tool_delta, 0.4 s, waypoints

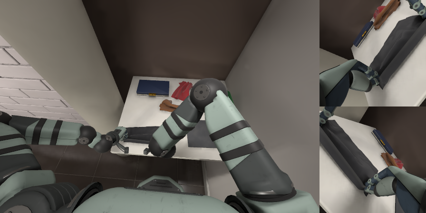R 16 649 235, -1 100 -1, 2 1 100, 0, tips 12 32 106, 20 40 105, 5 42 105, -8 36 47. L -193 651 251, 0 100 -1, -16 -1 -99, 0, tips 13 -36 103, 21 -42 105, 5 -41 104, -9 -36 47. Base. Head 5 54. Camera 671, 0 81 58, 100 0 0

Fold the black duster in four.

R500500500500500500527t500486499i500520500m500518500r500498508 L500500500500500500525t500517501i499484499m500481501r500502506 B500500500
